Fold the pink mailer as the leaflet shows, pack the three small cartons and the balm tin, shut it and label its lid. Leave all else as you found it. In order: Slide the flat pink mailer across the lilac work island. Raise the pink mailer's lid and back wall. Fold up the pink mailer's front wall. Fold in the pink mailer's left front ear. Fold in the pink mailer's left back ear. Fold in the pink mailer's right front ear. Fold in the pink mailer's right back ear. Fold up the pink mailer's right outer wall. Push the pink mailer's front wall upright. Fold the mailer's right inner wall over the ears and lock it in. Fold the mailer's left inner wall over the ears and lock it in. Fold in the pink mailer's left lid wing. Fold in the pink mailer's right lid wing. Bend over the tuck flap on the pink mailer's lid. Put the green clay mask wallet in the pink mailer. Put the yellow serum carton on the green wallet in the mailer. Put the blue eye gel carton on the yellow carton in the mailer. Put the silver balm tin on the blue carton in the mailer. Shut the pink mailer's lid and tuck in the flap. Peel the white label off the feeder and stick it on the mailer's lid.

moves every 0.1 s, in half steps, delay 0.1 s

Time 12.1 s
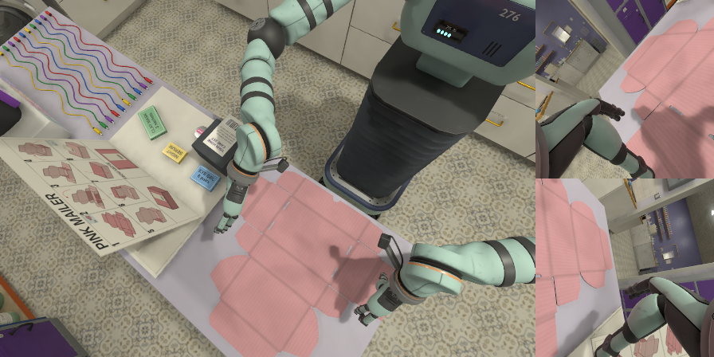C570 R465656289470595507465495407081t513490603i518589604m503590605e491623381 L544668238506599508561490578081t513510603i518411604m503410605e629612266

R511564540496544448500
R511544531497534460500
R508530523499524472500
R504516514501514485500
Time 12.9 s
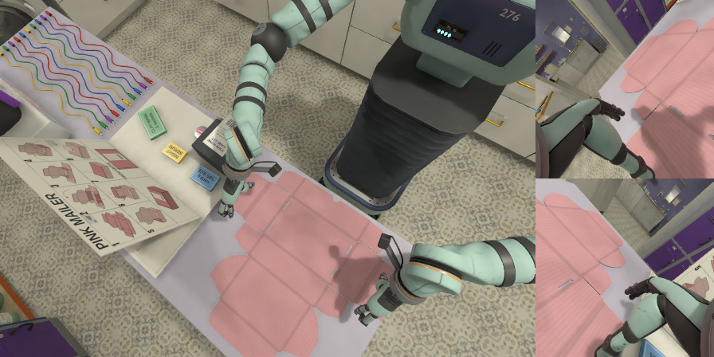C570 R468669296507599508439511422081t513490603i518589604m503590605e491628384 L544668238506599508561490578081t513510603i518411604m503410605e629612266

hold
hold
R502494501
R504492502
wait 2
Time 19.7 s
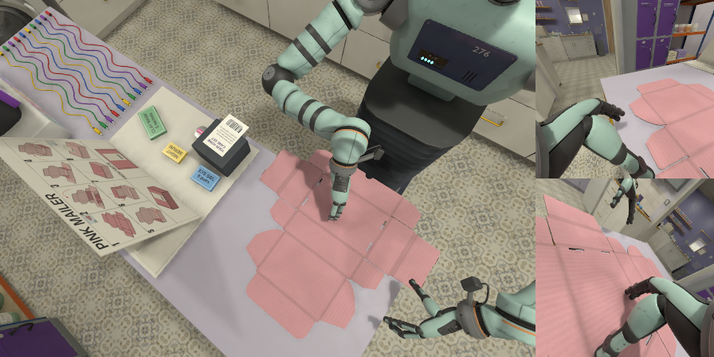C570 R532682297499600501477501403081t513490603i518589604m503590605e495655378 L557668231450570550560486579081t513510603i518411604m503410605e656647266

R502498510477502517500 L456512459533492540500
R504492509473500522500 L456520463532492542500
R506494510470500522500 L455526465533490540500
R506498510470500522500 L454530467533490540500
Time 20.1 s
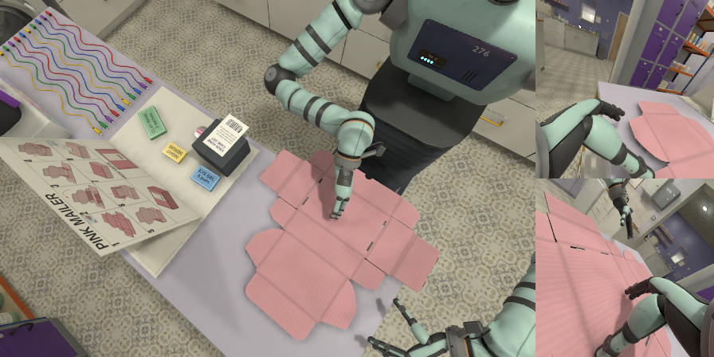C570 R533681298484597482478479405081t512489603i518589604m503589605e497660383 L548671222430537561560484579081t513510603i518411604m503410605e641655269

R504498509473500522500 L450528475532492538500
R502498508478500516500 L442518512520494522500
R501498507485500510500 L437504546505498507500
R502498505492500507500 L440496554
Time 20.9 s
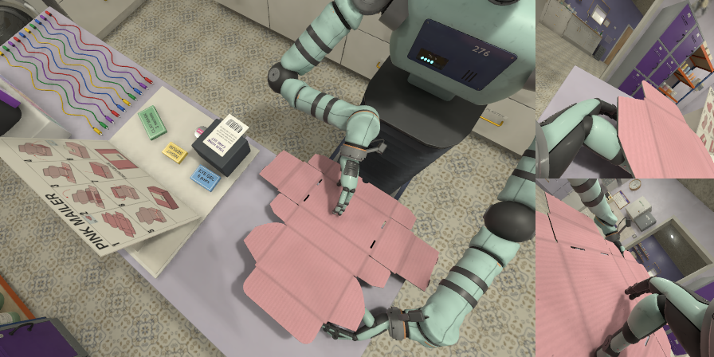C570 R533681299473590466483461410081t513489603i518589604m503589605e498664388 L522675233423514562560483578081t513510603i518411604m503410605e620658277

R494500494524500481500 L491496513
R495500493530500478500
R495504493531500476500
R496504495529500475500
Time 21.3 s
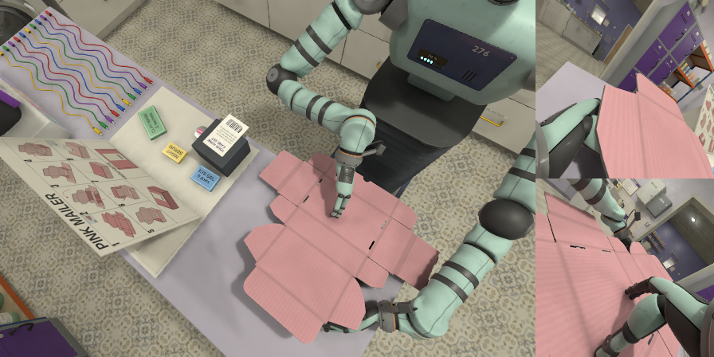C570 R532681298488598486478484404081t513489603i518589604m503590605e498661383 L520675234423514562560483578081t512510603i518411604m503410605e620659278

R496504495527500478500 L503492504502500501500
R497506496519500485500 L512480516505500507500
R498508499512500490500m501499501 L522470527510500512500t503501500
L527464535502504505500t505502500
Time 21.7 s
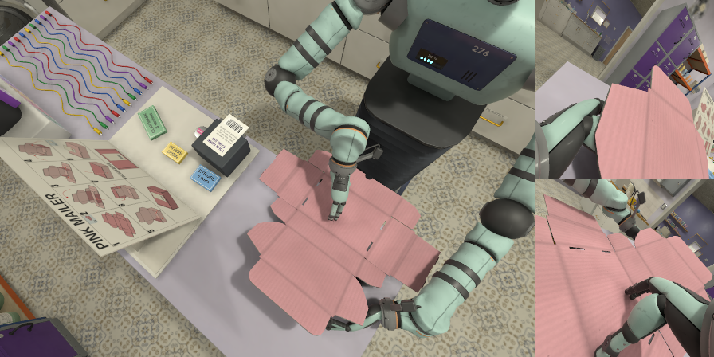C570 R532682297500600500477500403081t513489603i518589604m503590605e497658379 L522671237422508562561483578081t509508604i518411604m503410605e624663279

L525462538489508499500t505503499
R501504503 L524466540485512494500t505504499
L524472540483512493500t505505499
L526478541479512493500t504505499
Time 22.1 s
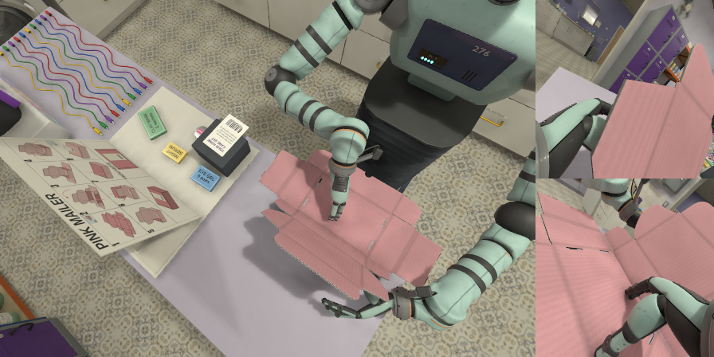C570 R532682297500600500477500403081t513489603i518589604m504589605e497658379 L528665245427517566566490575081t514508604i518411604m503410605e635664277

Rm499501501 L526480541477514492500t502505498
Rm499502500 L526486541480512491500t500506498
L526492541484510492500
L527498539487508491500t497506498
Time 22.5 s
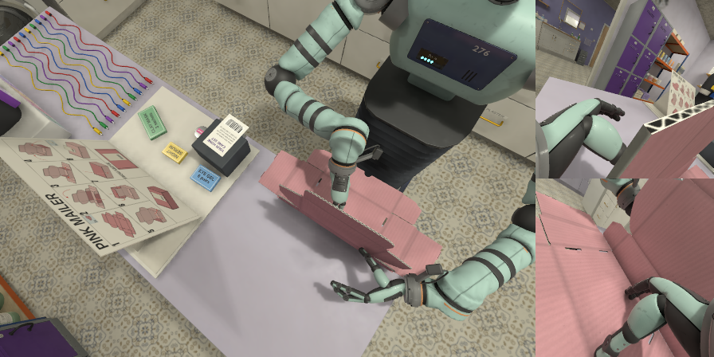C570 R532682297500600500477500403081t513489603i518589604m504589605e497658379 L534663254434532568571496570081t517510604i518411604m503410605e643663275

Rm498502500 L525502534487504491500t496505498
Rm498502501 L516502522t496505498
L504498505t496504498
Rm498502501 L487496482506500506500t496503498
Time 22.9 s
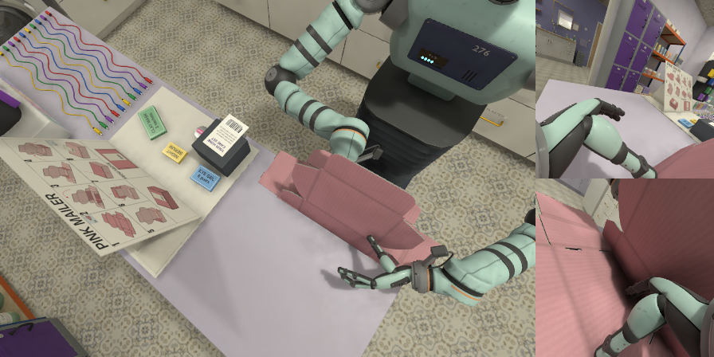C570 R532682297500600500477500403081t513489603i518589604m504589605e497658379 L537664259437538567572497569081t515512603i518411604m503410605e648663275

L471496462514496512500t496503498
Rm498503500 L461504445525490513500t496501499
L458516439534484513500
L460526440532482512500t499500500
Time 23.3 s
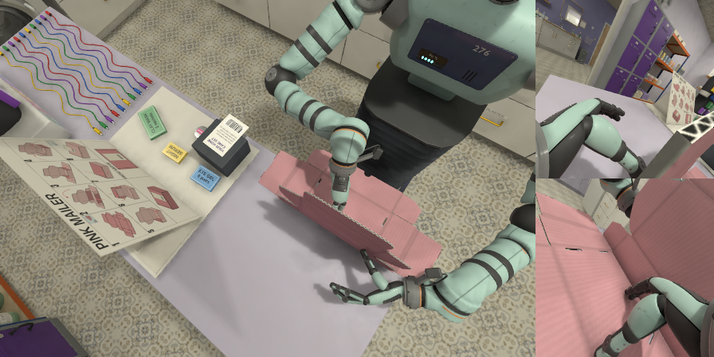C570 R532682297500600500478500403081t513489603i518589604m503589606e497658379 L530665248430520568568491573081t511513602i518411604m503410605e636664277

L465532447527482510500t500499501
L472530463518486505500t501499501
L480524474509490500500t501499501
Rm499502500 L489514487t502499501
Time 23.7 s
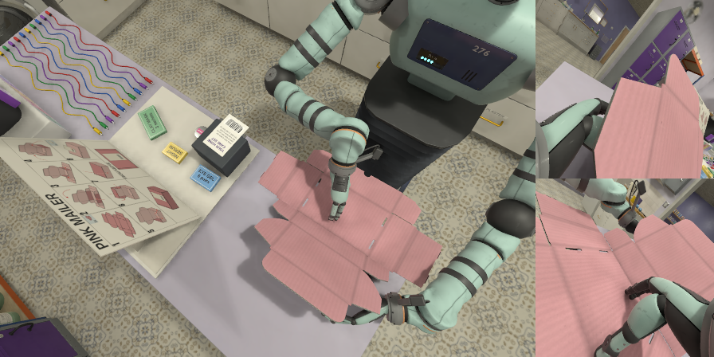C570 R532682297500600500478500403081t513489603i518589604m503590605e497658379 L523671238423508563561483577081t511512603i518411604m503410605e625663279

hold
hold
hold
R496488503m499501499 L498496495499498502500
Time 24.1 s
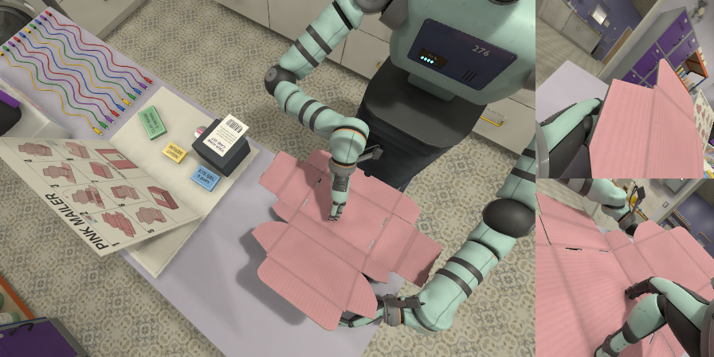C570 R532682297500600500477500403081t513489603i518589604m503591605e497658379 L523672238422508562561483578081t513511603i518411604m503410605e625663279

R486472509503504499500 L498496490498496504500
R449472527501516498500m501499500 L498496490500494504500
R413482549496526498500m501498500 L500494491
R399488557496532498500 L499492493498496504500
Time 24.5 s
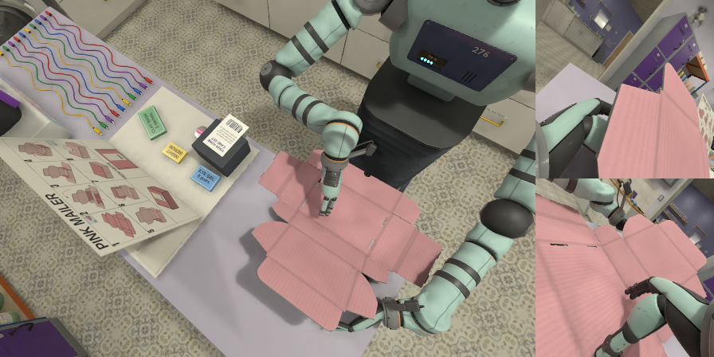C570 R521678303502600500467500406081t513489603i518589604m503591605e491654387 L522672234420506560559485579081t513511603i518411604m503410605e623662279

R396494558496534498500 L498494492498496504500
R400506560496532498500
R410520558496530498500 L504492505498500499500
R447530535498520499500 L517462523492504498500
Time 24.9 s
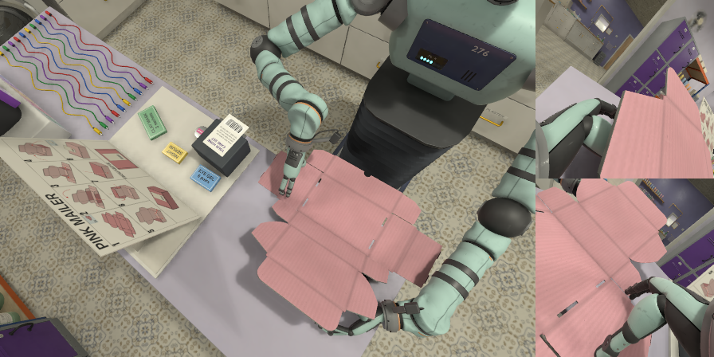C570 R499680315504600496445499417081t513489603i518589604m503589605e487652406 L522671233419506559558487581081t513511603i518411604m503410605e622662279

R484534512 L531434544488508496500
R504522502 L537434554487512495500
Rm500500501 L535452557487514495500
Rm500499502 L532470558488514493500t501500500
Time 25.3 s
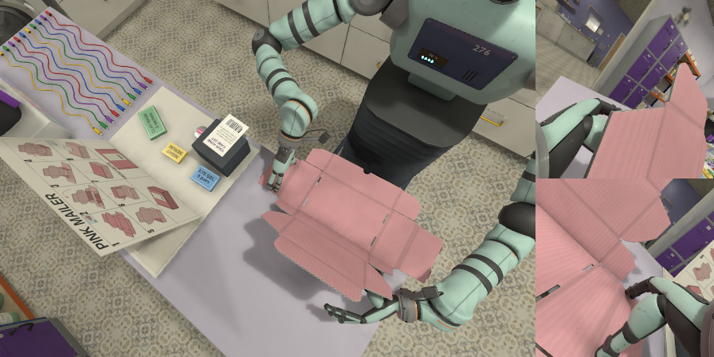C570 R497683317503600495442498419081t512490603i518589604m503591604e488653408 L529659245424515563563492577081t512510603i518411604m503410605e636663276

L532480560488514493500
Rm500498502 L533492561488516493500
R502514501t502500500 L532502558487516491500
Rm500498502 L529516552484512487500t499503499
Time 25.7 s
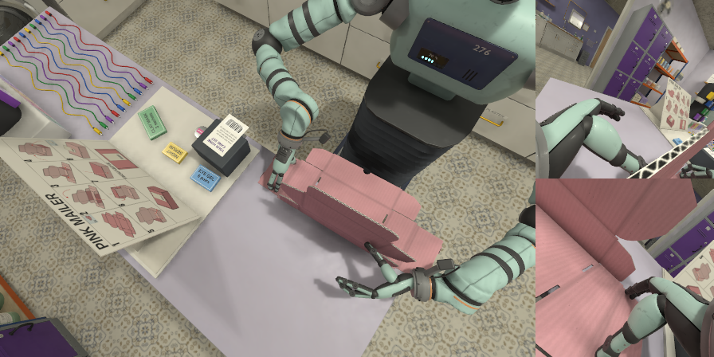C570 R497683317502600495442497419081t512489603i518589604m503590605e488653408 L536657258432526569570496571081t514508604i518411604m503410605e647663275

L527528546483510484500
L525532543487508486500t498504499
L523530537493504492500
L514516521t497503498
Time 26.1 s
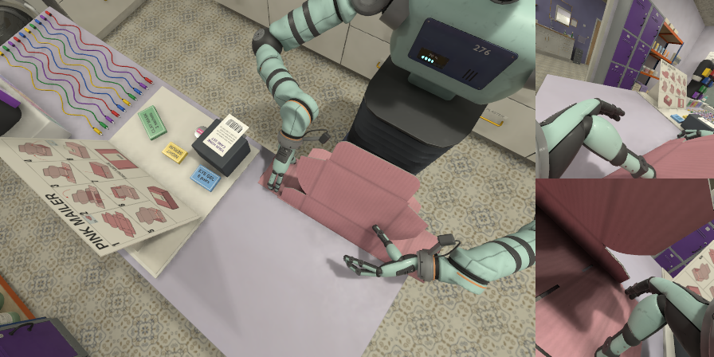C570 R497682317502600495442497419081t512489603i518589604m504590605e488653408 L543665267438538569573495568081t515510604i518411604m503410605e655664276

Rm500498502 L505504507t497503498
Rt502501500 L499500502500502500500t497503498
Lt499503499
Lt498502499
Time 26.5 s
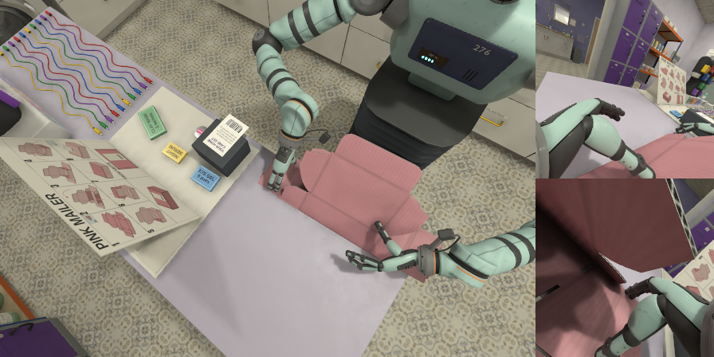C570 R497682317502600495442497419081t512489603i518589604m504590606e488653408 L543666268439539569574495568081t514511603i518411604m503410605e655664276

Lt497502499
hold
Rt503502500 Lt497501500
Rm499497501
Rt503503501 Lt498500500
Rt504504501
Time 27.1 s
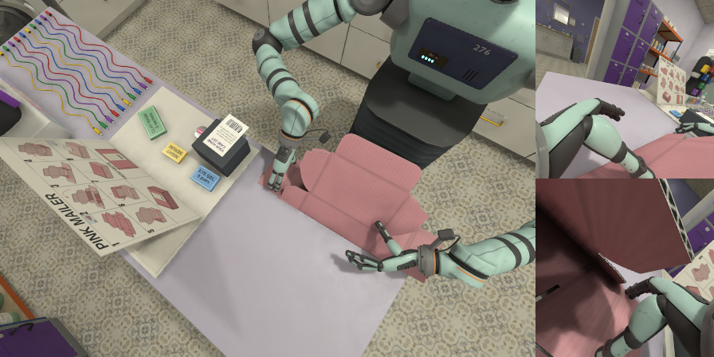C570 R497682317502600495442497418081t512489602i518589604m504591605e488653408 L543666268439539569574495567081t512512603i518411604m503410605e655664276

Rt504506502
Rt504507502 Lt499500500
Rt504508502 Lt499499500
hold
Rt504507501m500496501
Rt504506501
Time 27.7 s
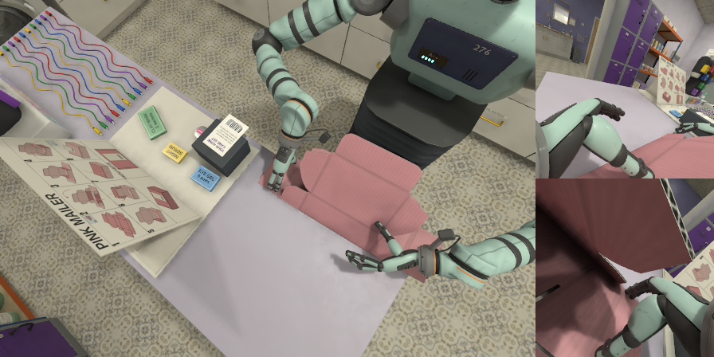C570 R497682317502600495442497418081t513490603i518589604m503591605e488653408 L543666268439539569574495567081t512510603i518411604m503410605e655664276

Rt504505501m500495501
Rt503504501 L493486492501496503500
L483466477505492507500t500501500
Rt503504501m499495502 L472458455513488514500t501500500
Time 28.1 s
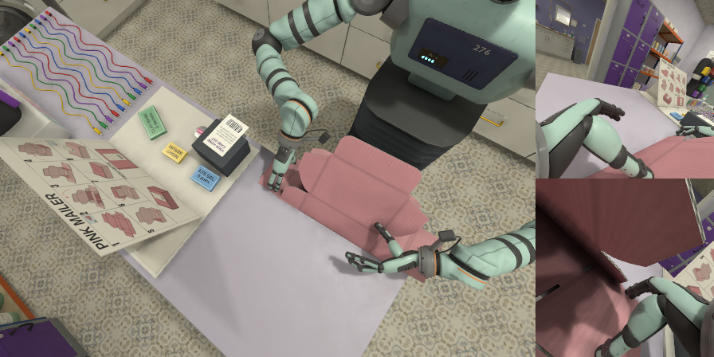C570 R497682317502600496442498418081t513490603i518589604m504590605e488653408 L541662265436536568572496569081t512510603i518411604m503410605e654664276

Rm499495502 L463464437520486518500
L455482426520484518500
Rm499494502 L451504417519480515500
R504502502 L454526421519480510500t501500500
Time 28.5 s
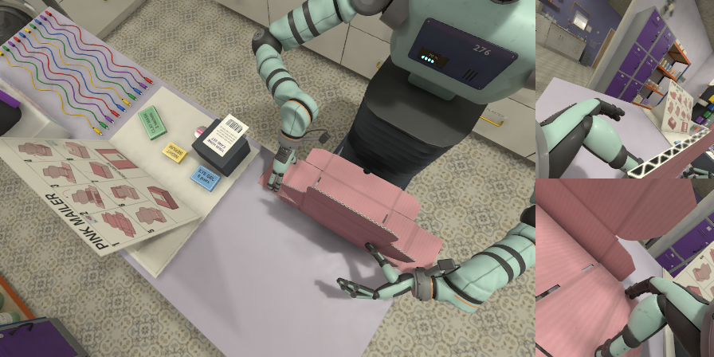C570 R497682317502600495442498418081t513490603i518589604m504590605e488653408 L532658249425517564564493576081t513510603i518411604m503410605e642664276

R506482506 L460542431517482507500
R518470496501482498500 L504534437511486506500t500501500
R536470483499454502500t498498500m500501500 L571510436
R548474474500438504500t497496500m501504499 L618494440496498503500
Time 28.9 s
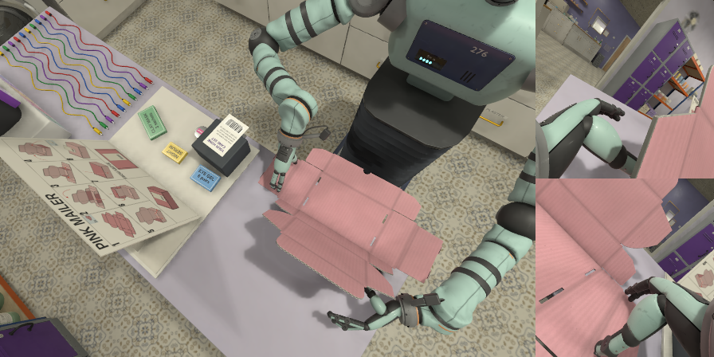C570 R500678315503600496457498410081t515493604i518589604m503585607e486650407 L534664234419508558557489581081t513511603i518411604m503410605e637665277

R549480467500434504500 L636490453489498503500
R547486464499432502500 L640488502471496507500
R543490462499432502500 L637484571449494511500
R540492463499432502500e506502446 L622480628432492516500
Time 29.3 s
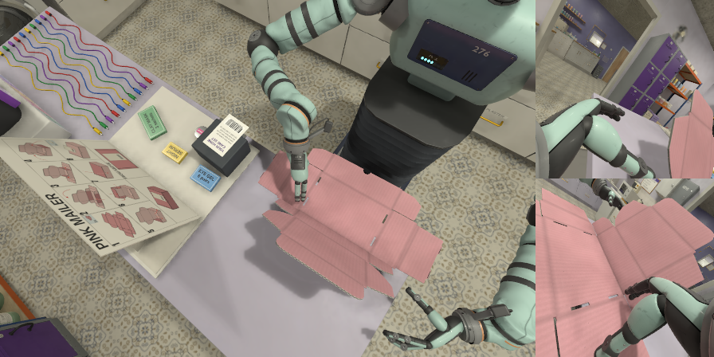C570 R511676307502600498507498400081t513489603i518589604m504589606e485648400 L564662234417517552554510583081t513511603i518411604m503410605e662671284

R539496462499434502500e510506439 L598480668422492519500
R537502461501434503500e515504433 L571490690414492522500
R537508461500434504500 L548500700410492524500
R538514466498432504500 L526518698411492523500e487540724
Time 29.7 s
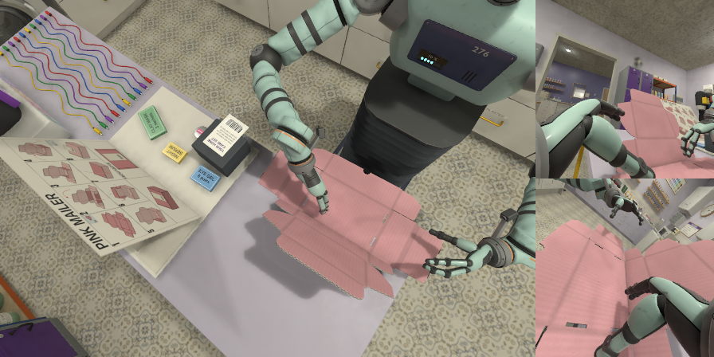C570 R519676298501600500556499417081t513489603i518589604m504589606e488649386 L580661273410531529543566562081t513511603i518411604m503410605e677687325

R539522473499432502500 L508540685412492521500e497502698
R530528482499452502500 L487562656416494521500e501480643
R515530492499480502500 L467582621421494521500e489484585
R503524499 L447574565444496516500e480506508
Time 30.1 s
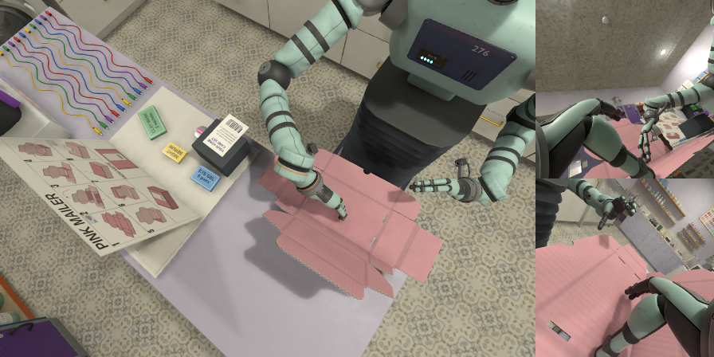C570 R525682294501600500581499442081t513489603i518589604m504589605e494651376 L578675306404527501527596511081t513511603i518411604m503410605e675685359

L431546502476500507500e466524448
L442508476e464522449
R500508500 L474472484e483510477
L492454498500500491500
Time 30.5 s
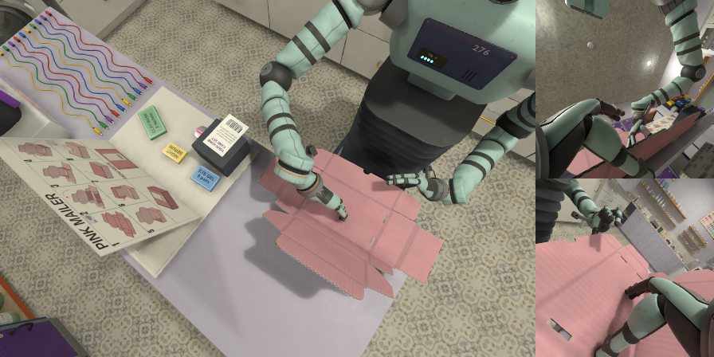C570 R525682294502600499581498442081t513489603i518589604m504589605e494651376 L567678305403524499524597500081t513511603i518411604m503410605e669689352

Rm499501501 L492448502500500479500
L485450499500502470500
L480452491500502466500t499497501e536492374
L474452484500500466500e486500407
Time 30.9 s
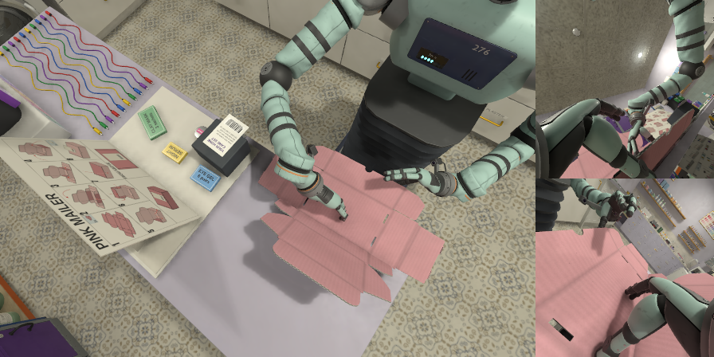C570 R526682294501600498581498441081t512489603i518589604m503589605e494651376 L564668305410544500544590500081t514514602i518411604m503410605e677688333

L468458476500498466500t499494502e437514448
L462470466500498462500t498493502e413516451
Rt500502501 L459480462501498460500t498492502
L459488458501498464500
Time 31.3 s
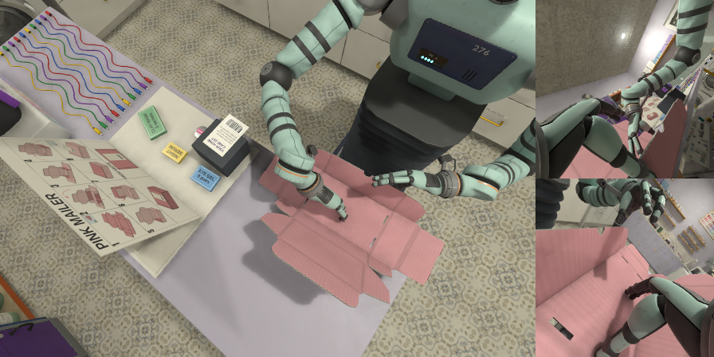C570 R525682294502600498581498441081t513490603i518589604m502590605e494651376 L557662298426567499567574500081t514513602i518411604m503410605e661690319

L460496456500498470500t498493502
L463506460500500475500t497493502
Rm503499501 L463516462502500476500t496492502e454480446
Rt500499500 L470520468501500480500t496492502e464484465
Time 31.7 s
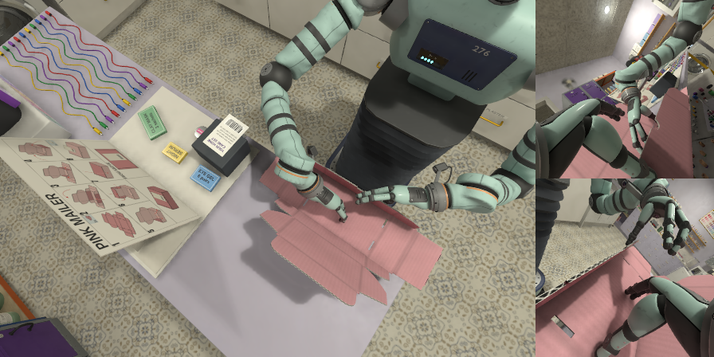C570 R525682294501600499581498441081t513490604i518589604m502591605e494651376 L549664289441581499581559501081t514512603i518411604m503410605e649686304

L481518481499500488500t496492502
Rm503498501 L492510494
Rm502497501 Lt495493501
Rm502497501 L499502502t495493501
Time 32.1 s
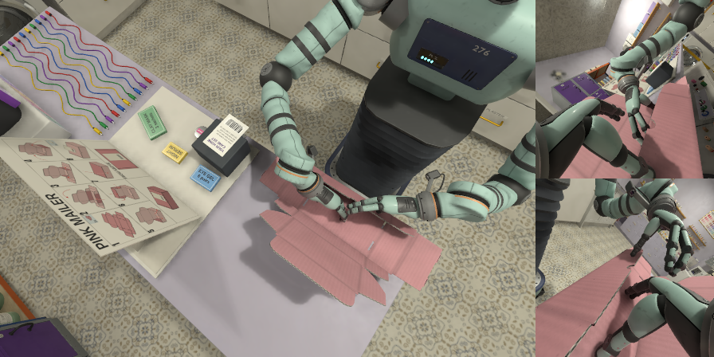C570 R526682294501600499581498441081t512490603i518589604m503592605e494651376 L547666286446584498584554502081t514509603i518411604m503410605e646685302

hold
Rt501499500m502496501
Lt496495500
Rm502495501 L499502502t496496500
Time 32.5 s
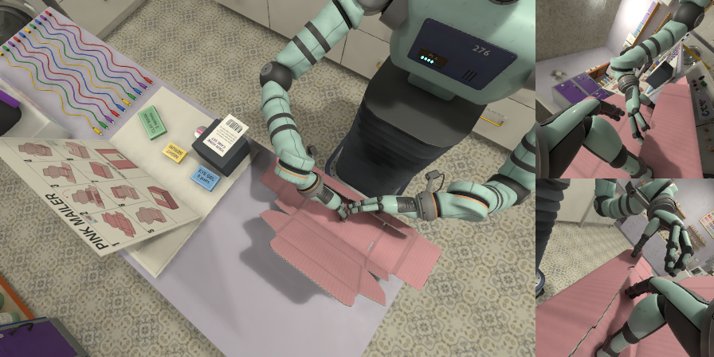C570 R526682294501600498581498441081t512490603i518589604m503591605e494651376 L547666286446584498584554502081t513508604i518411604m503410605e646685302

Lt496498499
hold
Rm502495501 Lt497498500
Lt495498500
Rm502494501 Lt496498500
Lt497498500
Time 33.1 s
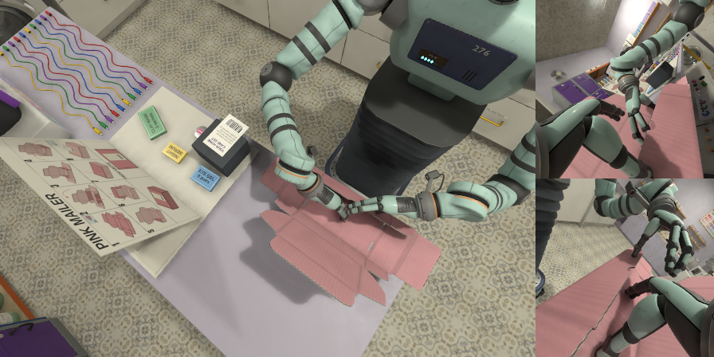C570 R526682293501600499581498441081t513489603i518589604m504591605e494651376 L547666286446584498584554502081t512507603i518411604m503410605e646685302

Lt498498500
Rm502493502
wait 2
Rt501500500m502493502 L515488510502508510500
L531476519501512519500t498498500
Rm502492502 L540478531501510523500t498499500
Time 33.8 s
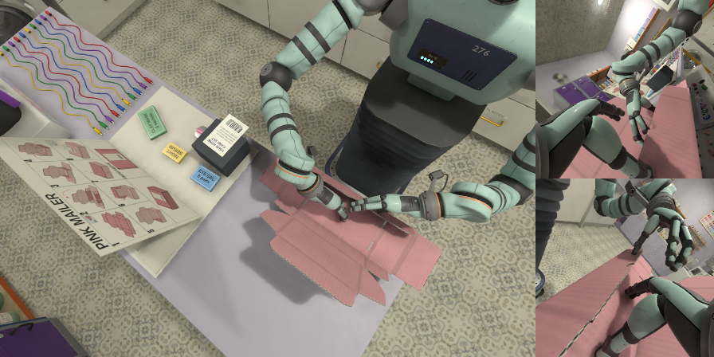C570 R526682293502600498581498441081t513489603i518589604m504591605e494651376 L549664288440580501580560498081t513506603i518411604m503410605e650685302

L544486541501504528500
Rm501492502 L544498544501502532500t499500500e560526584
Rm501492502 L552510543502502530500t500494503i500502501m500503500e571518588
L580532541499504506500t501496502i500505501m500505500e602494559
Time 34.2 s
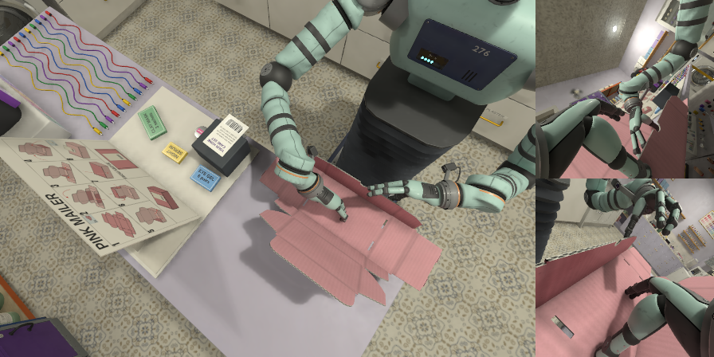C570 R526682293502600498581498441081t513489603i518589604m504591605e494651376 L559662297424565502565576497081t511505604i518411604m503411605e663690318

R500508504503500504500t501501500m501491501 L606550534496508478500m500505500e625468521
R500508504 L604552510494514456500i500506500m500505500e609446461
L585548484491518441500t500501499i500503500m501500500e578430405
Rm502491502 L569540464489520431500t500493501i500505501m500503500e548414367
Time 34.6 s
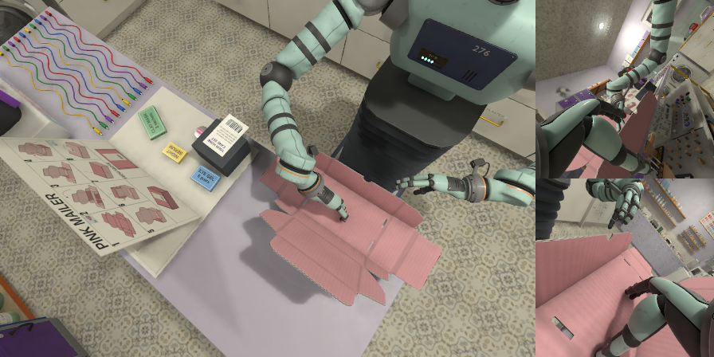C570 R526682294501600498581498441081t513489603i518589604m503590605e494651376 L581674299447584504584553487072t512502605i518419605m503416605e686679312

Rt501503501 L561534453489520426500t500500499i500501500e524398354
L553522451488518428500t500494501i500505501m500503500e498390363
Rt500504501 L542508455490516438500t501487500i500510500m500505500e482398386
L524500472495510463500t500503500i500498500m500501500e482438436
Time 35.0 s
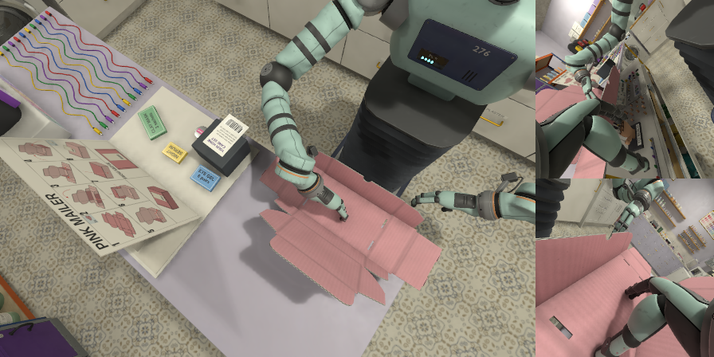C570 R526682293501600498581498442081t514489603i518589604m504590605e494651376 L595680288496600500596504472060t513495605i518425606m503420605e688657284

Rt500505501m500492502 Lt500507499i500495499
L502498501499500497500
Rt500505501
R498508504
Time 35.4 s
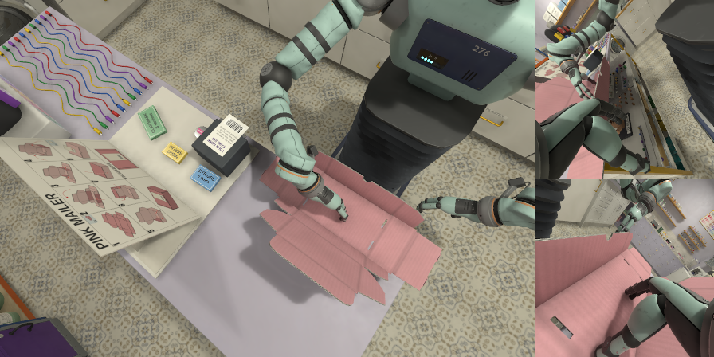C570 R526682294501600498581498442081t513492603i518589604m504590605e494651376 L596680287502600500596498470069t512502605i518420605m503420605e687654281

hold
Rt500503500m500491502
Rt500502500
L496498503
hold
L499498502
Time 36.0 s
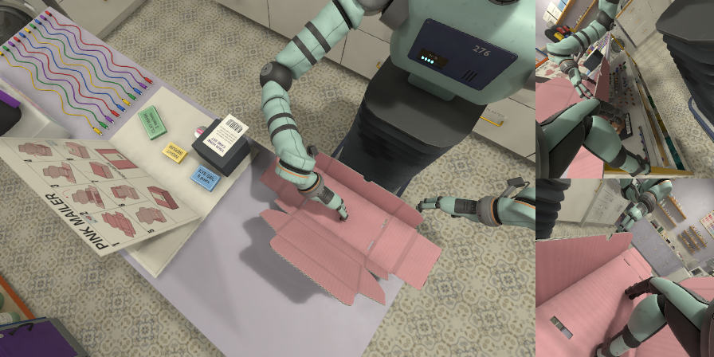C570 R526682294501600498581498442081t513492603i518589604m504590605e494651376 L596680287502600500596498471069t512502604i518420605m503420605e686654281

Rt499503500m500491501
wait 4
Rt500503501
hold
hold
Rm500492502
hold
hold
hold
L471494464
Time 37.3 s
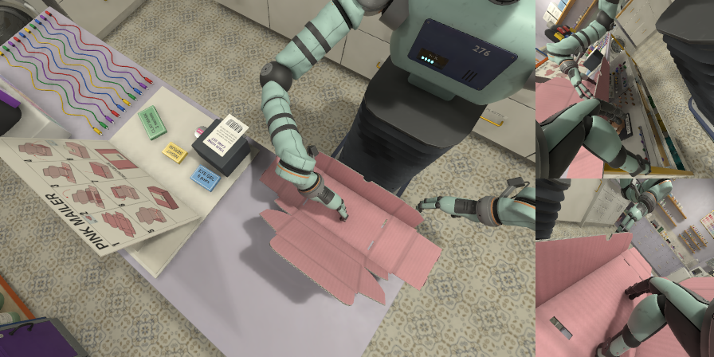C570 R526682294501600499581498442081t513492603i518589604m504589605e494651376 L596680287502600500596498471069t512502604i518420605m503420605e686654281

L445490430
L440486438505502498500e431500463
L447482463511500497500
L448484488514500496500
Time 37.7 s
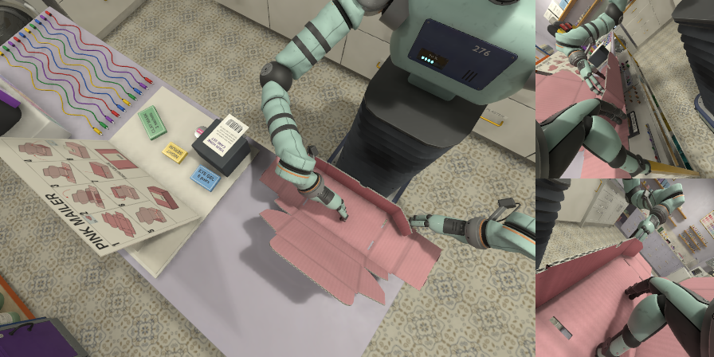C570 R526682293501600499581498442081t513492603i518589604m504589605e494651376 L584678275504600504595498470069t513502604i518420605m504420605e673653273

Rm500493501 L444488507514500496500
L445492518514498496500m499499500
Rm500493501 L451498528514500496500m500498500
L461502538511500497500
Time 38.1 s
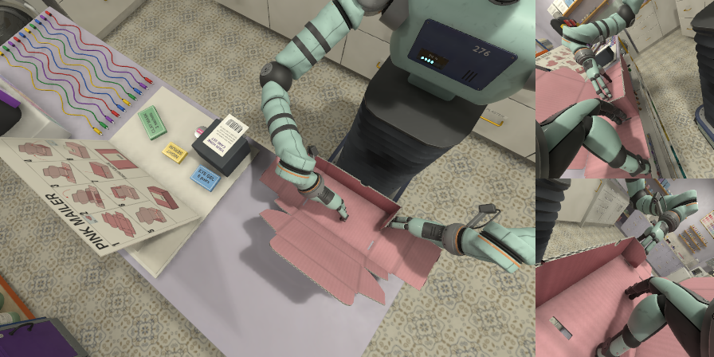C570 R526682294501600499581498442081t513492603i518589604m504589605e494651376 L573677278507599515595498469069t513502604i517421605m503419605e660653269

L471504541508500498500m500499500
L485502533507500499500i501497500m500501500
L493502521m500501500e492514507
L499502511503500499500
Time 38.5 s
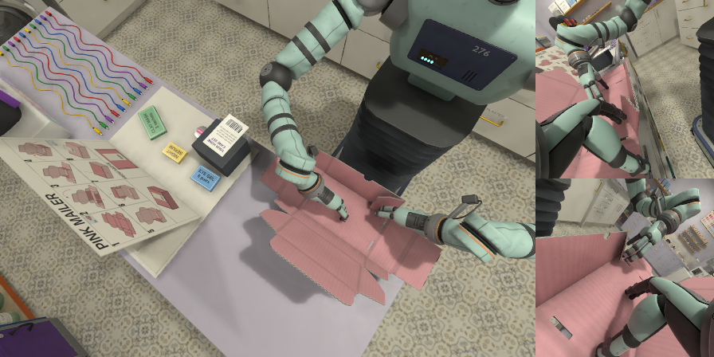C570 R526682294501600499581499442081t513492603i518589604m504589605e494651376 L569678285508598520595498469070t513502604i518419605m503419605e656655270

hold
L499498502
L499496497497500501500
L512490473492500502500
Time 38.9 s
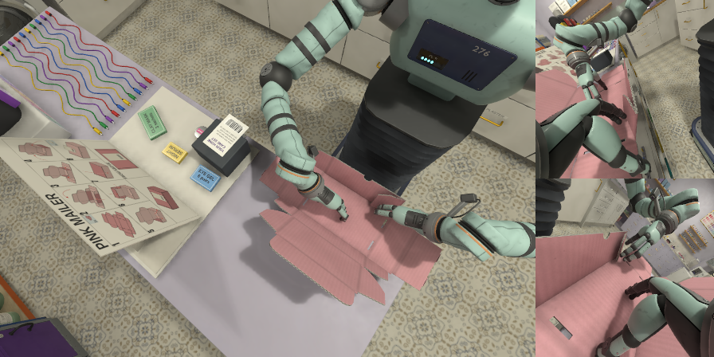C570 R526682294501600499581499442081t513492603i518589604m504589605e494651376 L569678285509598520595498469070t513502604i518418605m503419605e656656270

Rm499493502 L526486448486500504500
L535488439481500506500i500501500
L538492434478500507500
L528504418481500506500e524502506
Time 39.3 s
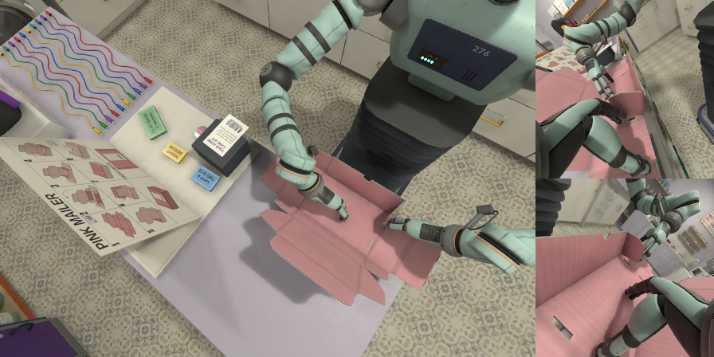C570 R526682294501600499581498442081t513493603i518589604m503590605e494651376 L576676271504600508595498470070t513502604i518419605m503419605e664652269

L516518398484500505500e503508506
Rm500493501 L505512394487500502500e484500496
L496500401
L479500416498500499500
